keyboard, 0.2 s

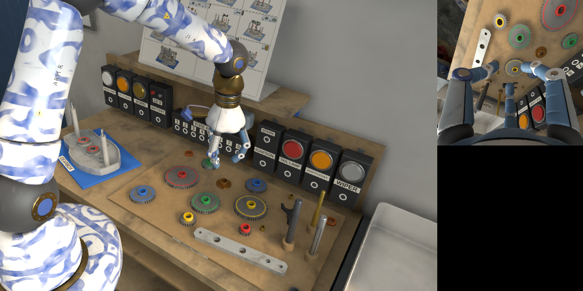R 41 482 688, 0 100 0, 48 0 88, 45, tips 0 -31 146, 26 15 146, -26 15 146. Base. Camera 685, 4 55 84, 100 -7 0

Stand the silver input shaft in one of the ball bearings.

> d41 r1 s24 e2 j1 x1
